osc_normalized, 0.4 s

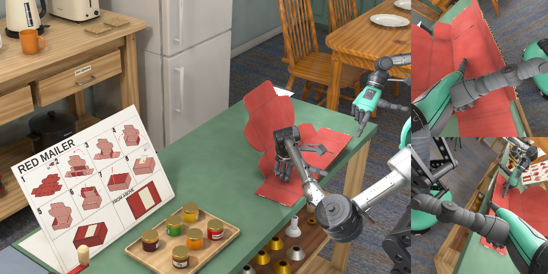R 378 -249 881, 0 -11 -99, 5 99 -11, 72, tips 122 2 33, 27 144 97, 6 34 82, -9 30 78, -19 32 72. L 459 149 809, -6 23 -97, -28 93 23, 79, tips 122 -1 32, 26 -157 74, 8 -32 85, -8 -30 78, -19 -32 72. Base. Camera -159 1433 1805, 51 -70 -50, -80 -60 1

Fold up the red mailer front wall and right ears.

[-0.026, -0.002, -0.253, 0.020, -0.006, 0.013, -0.49, 0.000, 0.000, 0.000, 0.000, 0.000, 0.000, 0.000, 0.000, 0.000, 0.000, 0.000, 0.000, 0.000, 0.000, 0.000, 0.000, 0.000, 0.000, 0.000, 0.000, 0.000, -0.60, 0.000, 0.000, 0.000, 0.040, 0.005, -0.001, -0.017, -0.007, -0.012, 0.000, 0.000, 0.000, 0.000, 0.000, 0.000, 0.000, 0.000, 0.000]
